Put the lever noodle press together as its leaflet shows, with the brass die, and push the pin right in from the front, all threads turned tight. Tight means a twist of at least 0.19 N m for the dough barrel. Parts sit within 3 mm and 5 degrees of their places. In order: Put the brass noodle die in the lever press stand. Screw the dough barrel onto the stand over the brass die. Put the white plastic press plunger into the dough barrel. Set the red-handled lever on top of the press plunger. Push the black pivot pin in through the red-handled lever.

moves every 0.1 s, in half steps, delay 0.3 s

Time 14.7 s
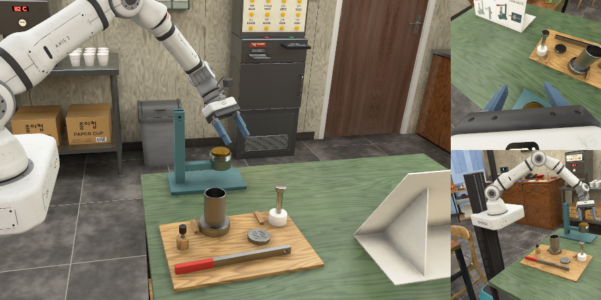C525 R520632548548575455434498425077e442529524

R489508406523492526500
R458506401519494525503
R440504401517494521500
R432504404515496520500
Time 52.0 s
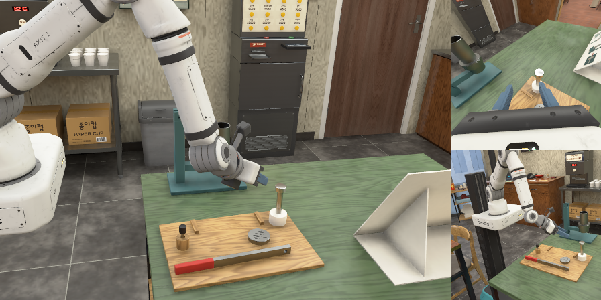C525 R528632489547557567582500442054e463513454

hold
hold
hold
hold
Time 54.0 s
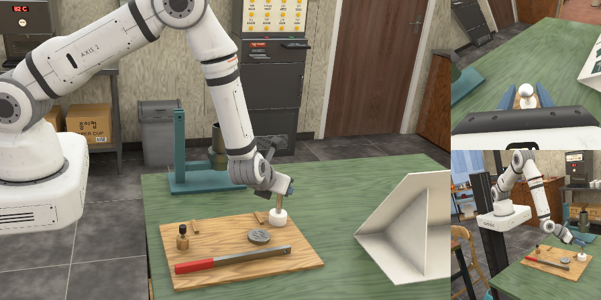C525 R546644499547557567582500442043e484525461

R500498500500500500467
hold
hold
hold
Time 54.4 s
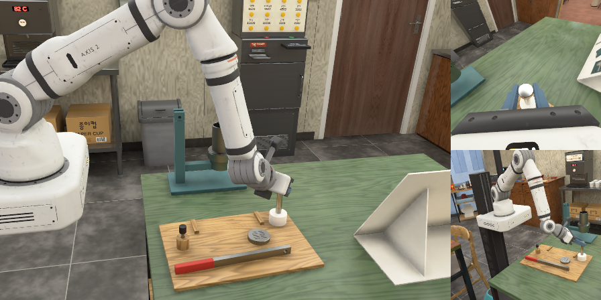C525 R547644499547557567582500442030e484524461

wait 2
R500472500
R499442502
R495412506500498500500
R485400517500496500500
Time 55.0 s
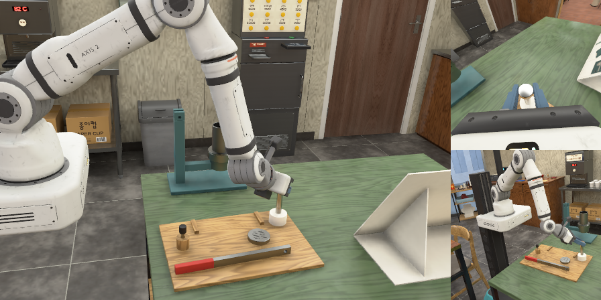C525 R546644499547558567582500442029e484524462

R473402538500492500500
R459412558500490500500
R452422570501486498500
R447426575501486498500
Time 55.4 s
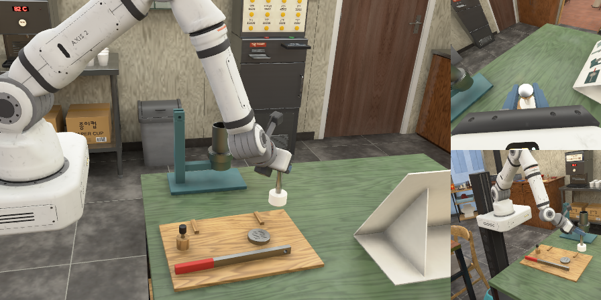C525 R545627502546558567583500444029e476513463

R446430576502484501500
R446428576502484501500
R446430576500484500500
R448430573500486500500
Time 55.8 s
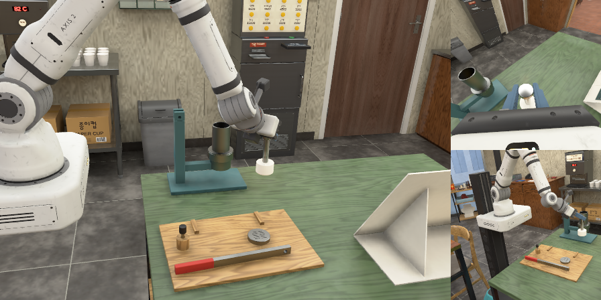C525 R535611516540558571587499451029e463500469

R454438565500488500500
R465450552501490498500
R480472528
R493488510
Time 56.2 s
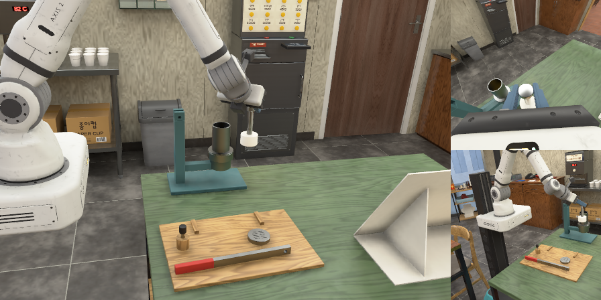C525 R524598531532558575592500460029e451492475

hold
hold
hold
hold
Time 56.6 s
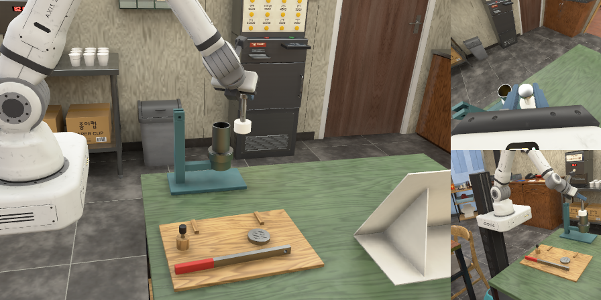C525 R521593536530558576593499464029e444488477

R487500518
R473500538
R462498557
R457498564
R455498567
